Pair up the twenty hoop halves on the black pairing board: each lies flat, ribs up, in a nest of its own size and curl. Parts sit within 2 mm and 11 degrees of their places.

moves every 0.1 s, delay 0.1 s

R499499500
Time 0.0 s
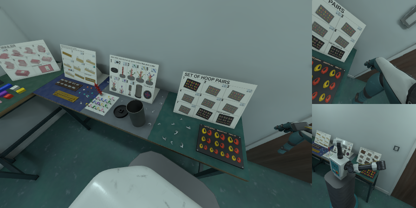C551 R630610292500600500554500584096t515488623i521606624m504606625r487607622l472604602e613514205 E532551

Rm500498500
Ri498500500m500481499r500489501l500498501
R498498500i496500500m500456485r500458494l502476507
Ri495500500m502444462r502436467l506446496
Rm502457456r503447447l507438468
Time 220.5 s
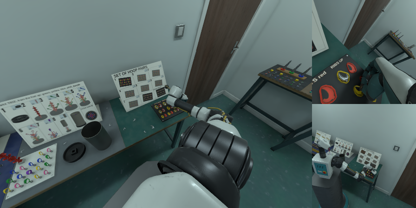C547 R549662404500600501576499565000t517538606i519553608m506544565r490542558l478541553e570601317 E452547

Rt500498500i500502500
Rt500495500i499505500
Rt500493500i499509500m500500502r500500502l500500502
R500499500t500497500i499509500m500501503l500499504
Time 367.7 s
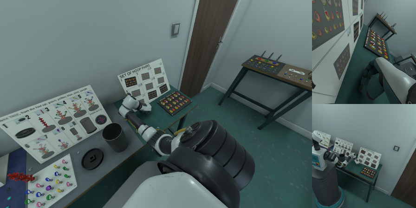C547 R480666380500600500588500548000t517537607i519557608m506543574r490541566l478539560e504624302 E452547

Rt500502500i500495500
Rt500502500i500496500
Rt500499500i500499500
Rt501502498i501498498m500500499r500500499l500500499
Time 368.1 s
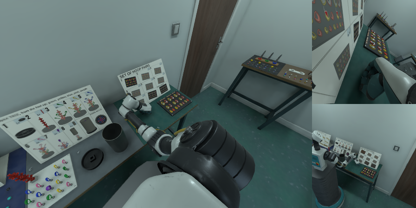C547 R480666380500600500588500548000t517538607i519554608m506543574r490541566l478539560e504624302 E452547

Rt501503497i501497497m500500497r500500497l501500497
Ri501496498
Rm500500497r500500497
Rm500500497r500500497l500500498
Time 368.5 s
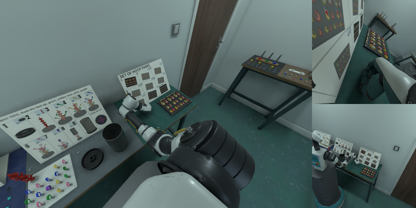C547 R480666380500600500588500548000t517538606i519553607m506543572r491540564l479539557e504624302 E452547

Rm500500497l500500498
Rm500500497r499500497l500500498
hold
R500498499m500501498r500501498l500501498
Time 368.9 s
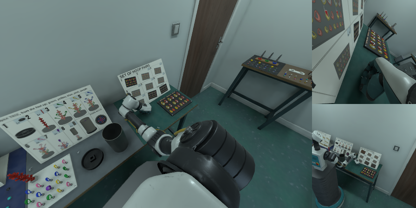C547 R480666380499600500588501548000t517537606i519553608m506543568r490540560l479539555e504624302 E452547

R500496499
R500493499
R500490499t500503499i500498499l500501500
R500488499m500500501r499500501
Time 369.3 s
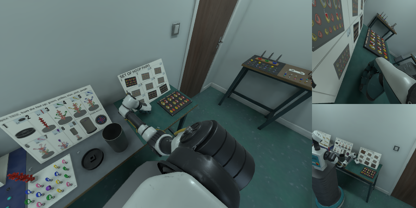C547 R480665380499600500588501548000t517537606i519553608m506544566r490541559l479540553e504624302 E452547

R500489499l500500501
R500492499
hold
hold
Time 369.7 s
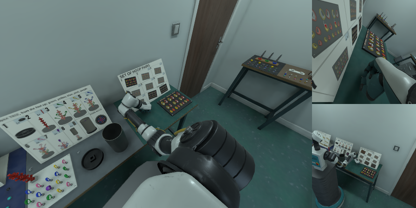C547 R480662380499600500588501548000t517538606i519553608m506544567r490541560l478540554e504624302 E452547

hold
R506493500
R513488502500499500500
R525486504500497500500
R535488506500496500500
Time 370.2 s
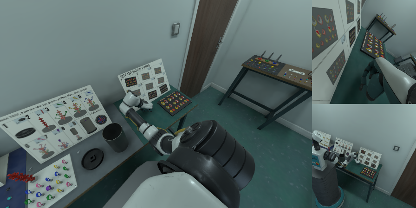C547 R483659381499600500587501549000t517538606i519553608m506544567r490541560l478540554e506624303 E452547

R546490508500496500500
R553491510500495500500
R556492510500495500500
R557492510500495500500
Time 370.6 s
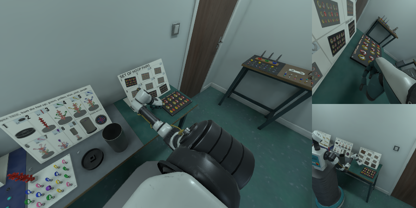C547 R502656385499600500584501554000t517538606i519553608m506544567r490541560l478540554e524625306 E452547

R557492510500495500500
R556492511500495500500
R554494510500495500500
R549497509500495500500
